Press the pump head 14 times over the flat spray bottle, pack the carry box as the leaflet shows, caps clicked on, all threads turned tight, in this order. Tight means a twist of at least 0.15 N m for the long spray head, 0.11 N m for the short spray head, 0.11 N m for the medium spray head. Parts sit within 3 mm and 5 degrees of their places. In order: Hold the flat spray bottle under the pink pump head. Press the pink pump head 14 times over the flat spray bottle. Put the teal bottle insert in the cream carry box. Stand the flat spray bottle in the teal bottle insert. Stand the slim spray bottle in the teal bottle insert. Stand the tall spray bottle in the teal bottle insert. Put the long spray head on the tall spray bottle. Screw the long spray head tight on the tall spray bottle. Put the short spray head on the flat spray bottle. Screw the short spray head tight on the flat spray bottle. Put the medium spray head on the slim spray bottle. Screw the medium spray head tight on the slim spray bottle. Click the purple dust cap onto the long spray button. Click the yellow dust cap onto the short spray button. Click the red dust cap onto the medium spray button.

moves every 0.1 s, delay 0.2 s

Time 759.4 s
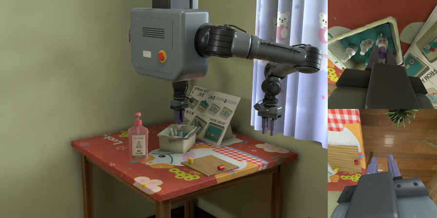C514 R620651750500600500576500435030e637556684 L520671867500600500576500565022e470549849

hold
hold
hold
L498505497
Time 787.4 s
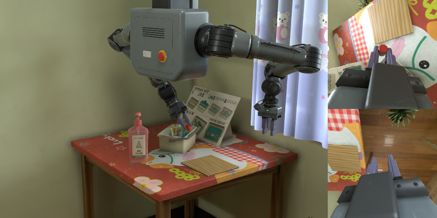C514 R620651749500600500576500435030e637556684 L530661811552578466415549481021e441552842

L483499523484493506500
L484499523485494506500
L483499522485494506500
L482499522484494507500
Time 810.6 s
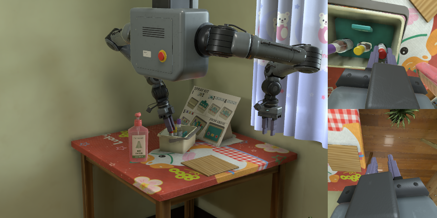C514 R620651749500600500576500435030e637556684 L510673838531594486459500409021e438552841

hold
hold
L500498500
L499484500
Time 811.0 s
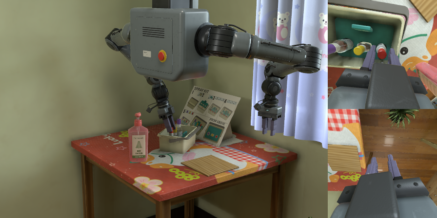C514 R620651749500600500576500435030e637556684 L510673838531594486459500409038e438552841

L498468503500500500540
L493464513500500501540
L488467523501500502540
L484472531501500503527
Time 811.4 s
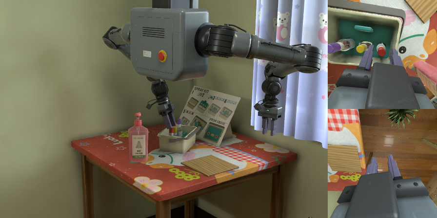C514 R620651749500600500576500435030e637556684 L510666838531594486459500409052e434549839

L483475534501500504500
L484478532501500504500
L486482527501500503500
L490488519501500502500
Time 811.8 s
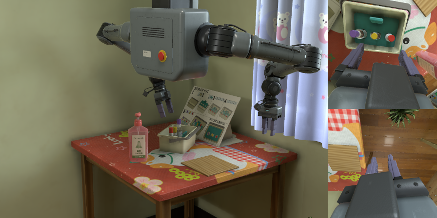C514 R620651750500600500576500435030e637556684 L502652853527596488459500409094e427543835

L494493511
L498496506
L499498503500500501500
hold
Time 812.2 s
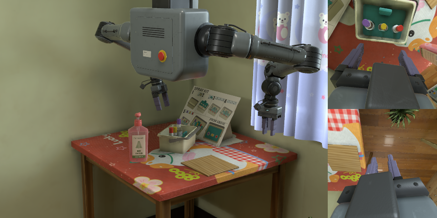C514 R620651750500600500576500435030e637556684 L498647860524596489459500409094e426542835

hold
hold
hold
hold
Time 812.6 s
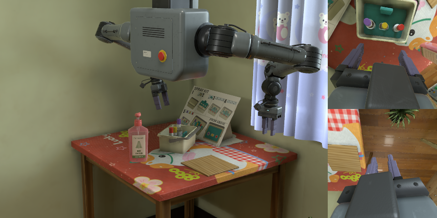C514 R620651749500600500576500435030e637556684 L498646860524597489459500409094e426542835

hold
hold
hold
hold
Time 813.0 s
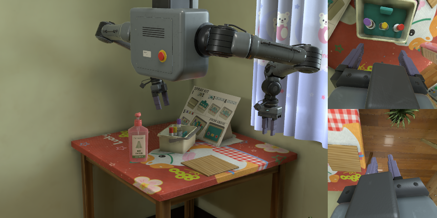C514 R620651749500600500576500435030e637556684 L498646860524597489459500409094e426542835

hold
hold
hold
hold
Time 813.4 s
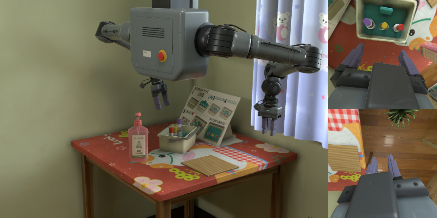C514 R620651749500600500576500435030e637556684 L498646860524597489459500409094e426542835

hold
hold
hold
hold
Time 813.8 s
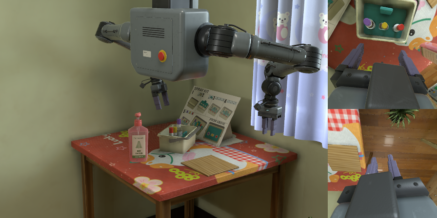C514 R620651749500600500576500435030e637556684 L498646860524597489459500409094e426542835

hold
hold
hold
hold
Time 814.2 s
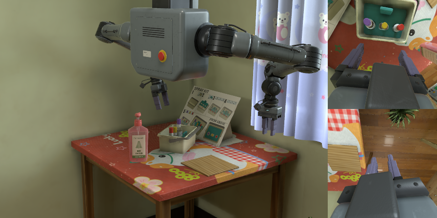C514 R620651749500600500576500435030e637556684 L498646860524597489459500409094e426542835

hold
hold
hold
hold
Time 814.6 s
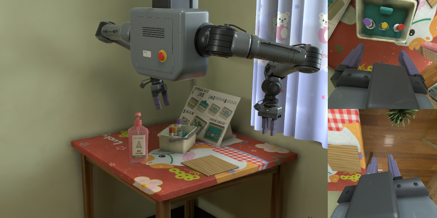C514 R620651749500600500576500435030e637556684 L498646860524597489459500409094e426542835

hold
hold
hold
hold
